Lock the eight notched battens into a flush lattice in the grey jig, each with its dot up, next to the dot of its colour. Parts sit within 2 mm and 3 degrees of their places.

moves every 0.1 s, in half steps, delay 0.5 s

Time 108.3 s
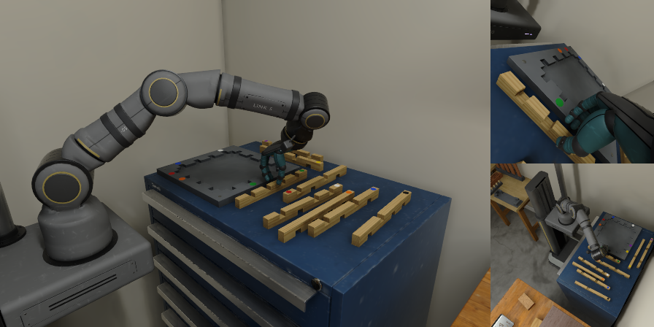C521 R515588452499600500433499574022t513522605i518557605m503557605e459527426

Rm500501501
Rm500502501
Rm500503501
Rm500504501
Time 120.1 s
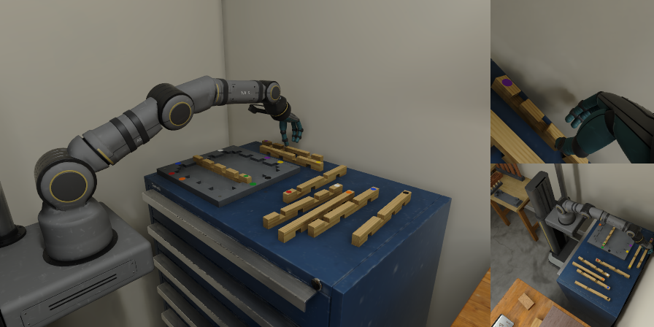C521 R534584520507600507573490568026t513520605i518559606m504559605e456537444

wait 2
R498512500
R498524500
R500536500
R500538500
R500532498
R500520498
R502508499
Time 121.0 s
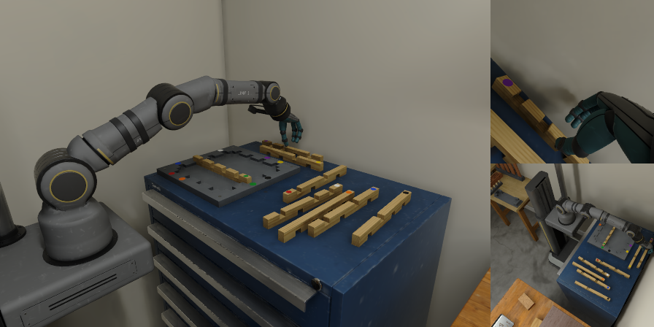C521 R534586521507600506573490568026t513520605i518559606m504559605e456537444

hold
hold
hold
Rt501511500i500492500m500490500
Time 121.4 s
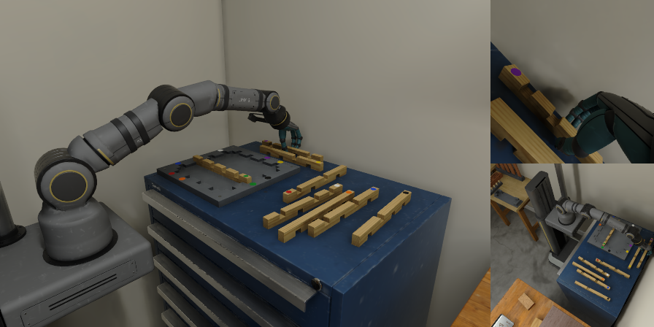C521 R534592521507600506573490568026t513520605i518559606m504559605e457538444

hold
Ri500491500m500491500
Rt500506499i500494499m500495499
Rt500508498i500491498m500493498
Rt500512497i499489498m500490497
Rt500516495m500489496
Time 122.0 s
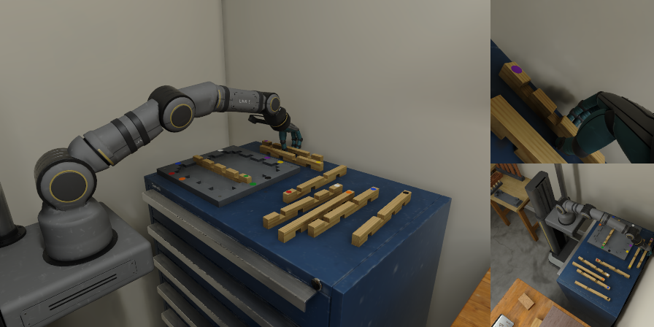C521 R534592521507600507573490568019t513524605i518556606m504556606e457539444

Rt500518494m501489495
Rt500520494m501489494
Rt500522493i500491497
hold
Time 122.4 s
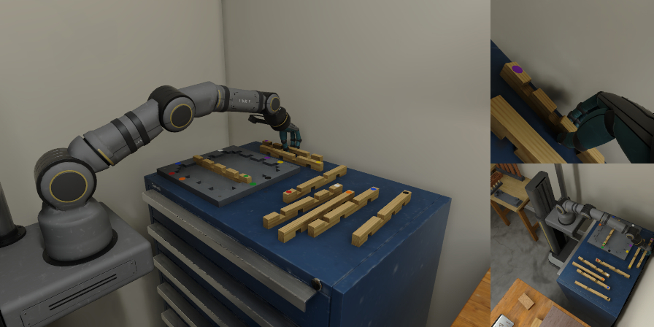C521 R534592521507600507573490568012t514526606i518551606m503551606e457539444

hold
R500476500
R497452497500502500500
R484430488500514500500
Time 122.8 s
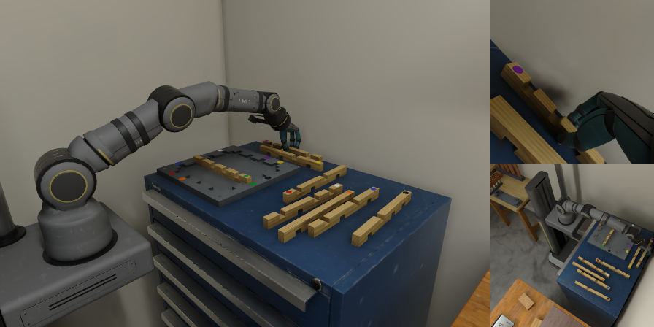C521 R534592521507600507573490568011t513526606i518550607m503549606e457539444

R468430472500530500500
R445444454500552500500
R429466436498568500500
R419484425498578501500
R418492421500582502500
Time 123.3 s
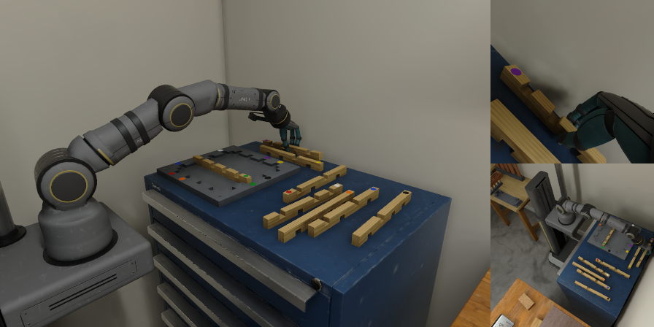C521 R534587520507600507574490567011t513526606i518550607m503549606e455536444

R420496421500582502500
R420498423500582500500
R419502425498582501500
R417504424498582501500
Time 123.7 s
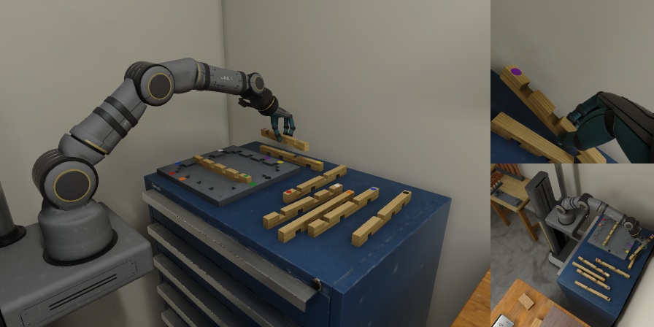C521 R526579514509600504588490546011t513526606i518550607m503549606e444522443

R421506427498580501500
R424510430498576501500
R436514441498566501500
R448518452498552501500
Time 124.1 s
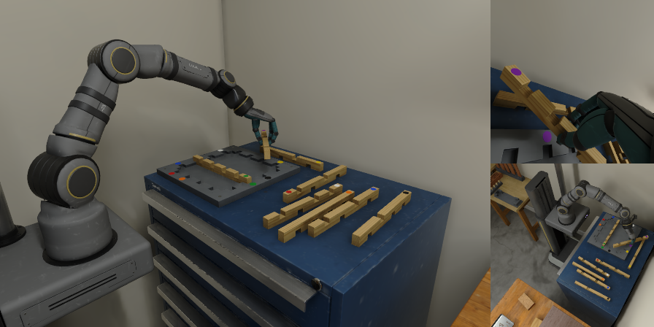C521 R511578500509600501600491497011t513526606i518550607m503549606e428512444

R465520467498536501500
R480520481498522501500
R492516492
hold
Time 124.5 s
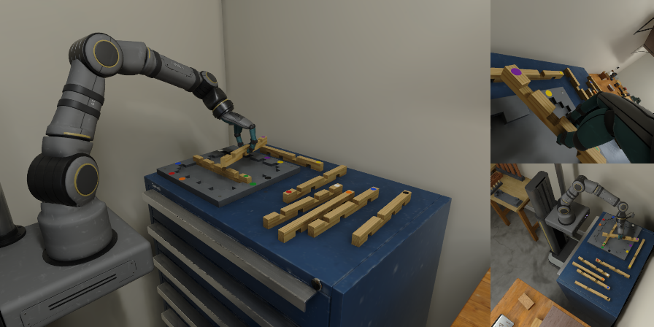C521 R497579486508600497586492450010t513526606i518550607m503549606e420509443

R500502498500500502500
hold
hold
R500504500500500498500
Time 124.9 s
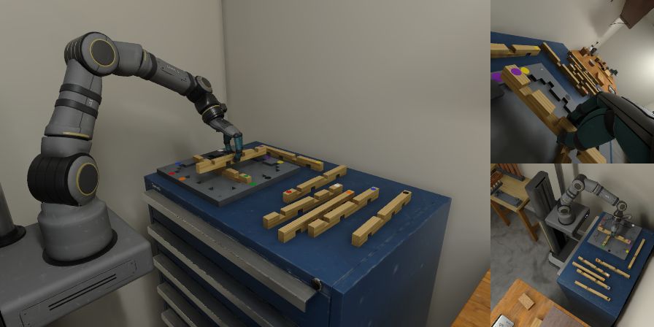C521 R489582479506600494571492430010t513526606i518550607m503549606e418509443

R500508500503498497500
R500512498
R502512499
R502510499
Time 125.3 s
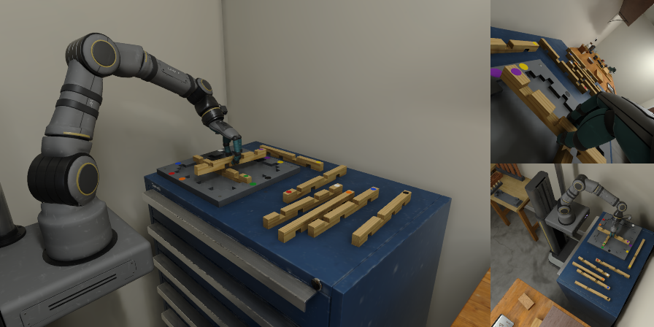C521 R489583479505600494570492429010t513526606i518550607m503549606e419510444

R500508500
R500506498
hold
R505502497
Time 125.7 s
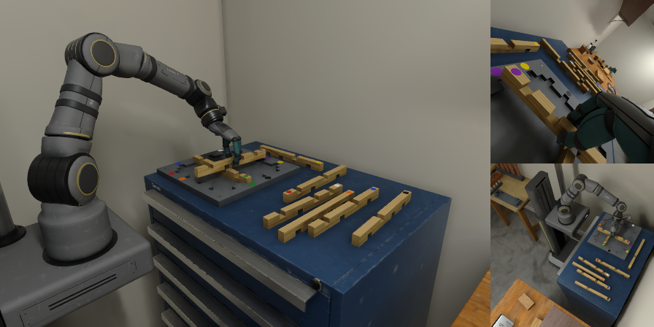C521 R489585479507600495570492429010t513526606i518550607m503549606e418509443

hold
R502500499
R498500500
R498504500502500499500
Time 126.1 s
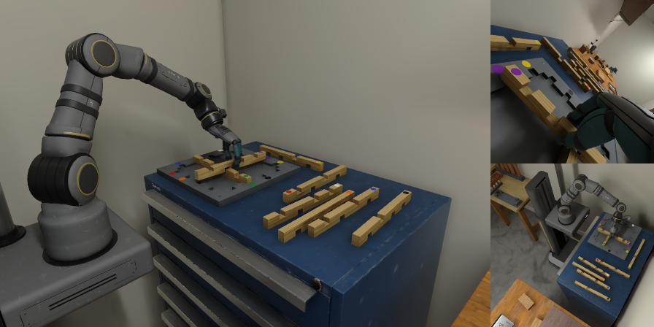C521 R489586479507600495570492429010t513526606i518550607m503549606e418510444

R498506500503500497500
R500506500503500495500
R501504502
R502504500502500499500
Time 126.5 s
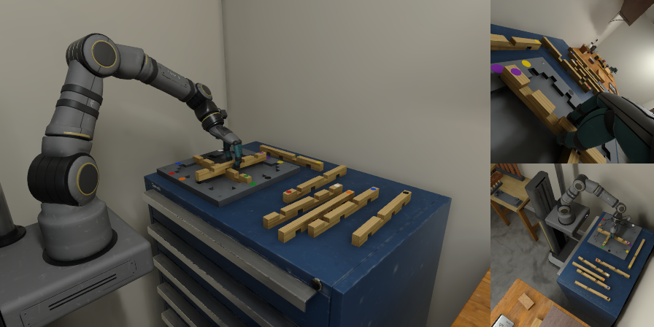C521 R489587479507600495570492429011t513526606i518550607m503549606e418510444

R505504497
R503504497502500499500
R500502498
R498506500
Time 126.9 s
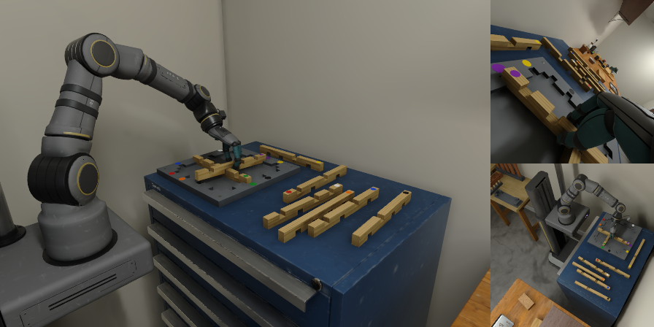C521 R489588479509600496570491429010t513526606i518550607m503549605e418510444

R500510500
hold
hold
hold
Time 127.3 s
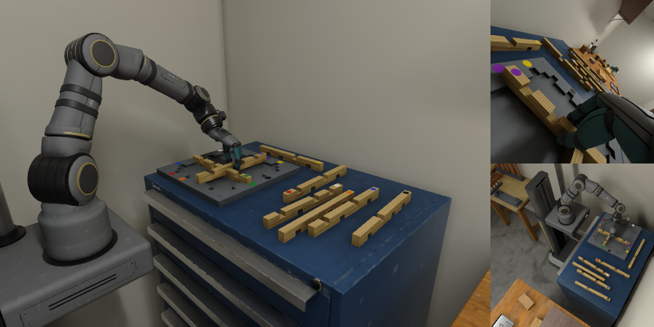C521 R489588479510600498570492429011t513526606i518550607m503549606e418509444

Rt498504499i499493498m500499500
Rt499501500i500498500m500499500
Rt500499500i500501500m500501500
Ri500502500
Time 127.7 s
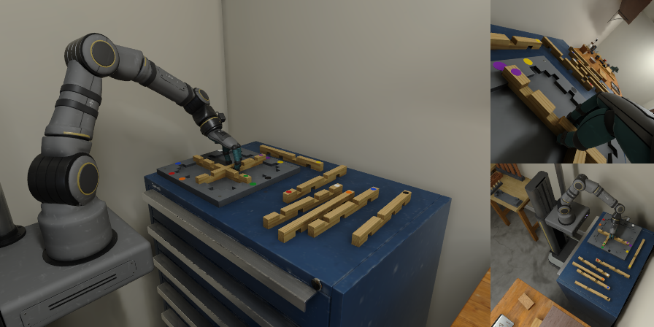C521 R489590479510599498570491429011t513526606i518550607m503549606e418510444

Rt500499499i500502499m500502499
Rt500498499i500503499m500502499
Rt500496499i500506499m500506499
Rt500495499i500507499m500508500
Rt500497499i500505499m500505500
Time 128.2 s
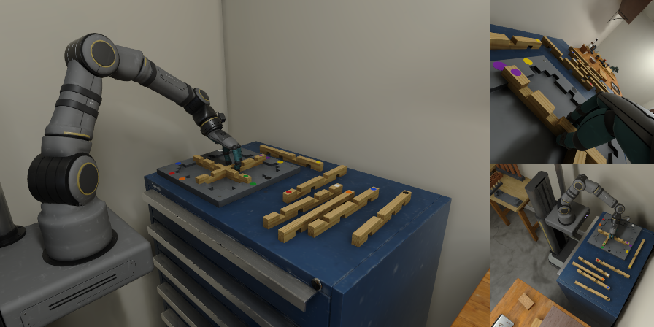C521 R489590479510599498570492429013t513524606i518550607m503550606e418510444

Rt500500499i500502499
Rm500499500
R500496498i500499500
R500488498
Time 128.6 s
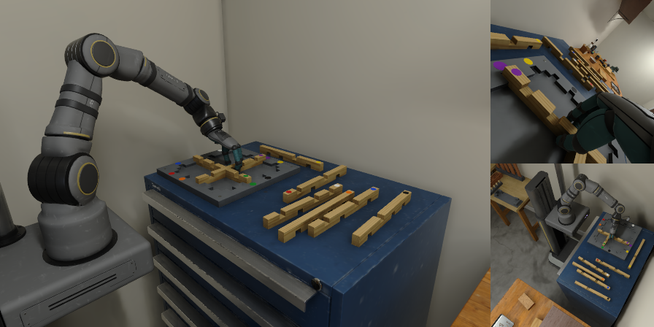C521 R489590479510599498570492429020t513522605i518555606m503554605e418510444

R500472498
R505456497
R517444481500502502500
R534442461
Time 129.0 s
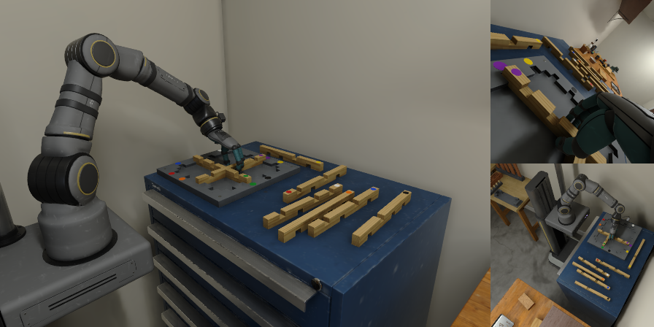C521 R489590479510599498570492429024t513521604i518558605m503557605e418510444

R558456430501504504500
R578474408501506504500
R592490393501508506500
R595498389501506506500
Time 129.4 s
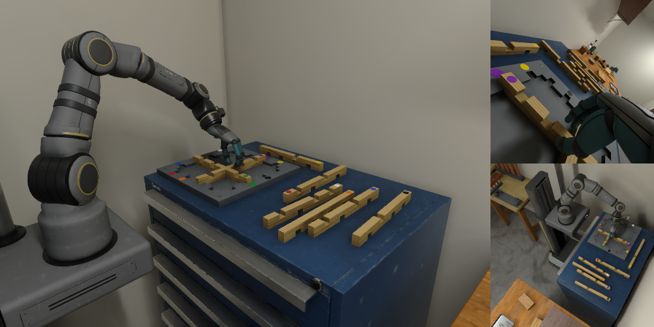C521 R489584479510599498570492429024t513521604i518557605m503557605e417509442

R595500389502506507500
R592500391503506505500
R593504389501506504500
R592510393501506504500
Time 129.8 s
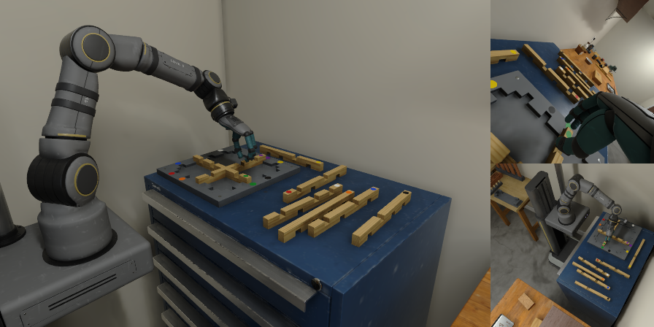C521 R501577464507600498568494426024t513521604i518557605m503557605e421506436

R581518404501506504500
R566524421
R544530447501502502500
R526530469
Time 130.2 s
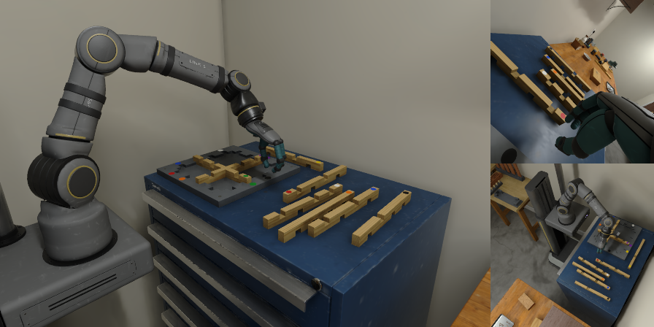C521 R516577446503600499565497424024t513521604i518557605m503557605e426507434

R512522486
hold
hold
hold
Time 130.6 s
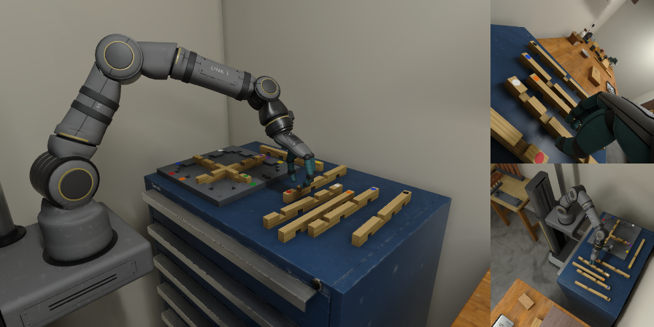C521 R530581430500600500563500422024t513521604i518557605m503557605e436511434

R500512502
R500522502
R500528500
R502524500
